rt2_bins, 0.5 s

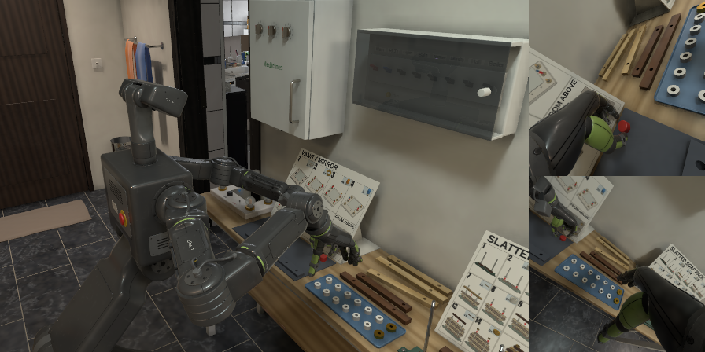R 322 -443 207, -1 0 -100, 100 -1 -1, 96, tips 15 -12 123, 21 106 124, 4 106 125, -13 107 122, -28 104 102. L 533 -187 32, -1 0 -100, -81 59 1, 18, tips 15 -24 124, 15 -70 125, 6 -43 74, -10 -40 66, -21 -39 60. Base. Camera -329 -1118 831, 51 77 -38, 83 -56 0

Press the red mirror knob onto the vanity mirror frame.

0 128 128 128 128 128 128 0 128 128 128 128 128 128 128 128 128 128 128 128 128 128 128 128 128 120 128 128 128 207 128 128 128 128 128 128 128 128 128 128 128 128 128 128 128 128 128 128
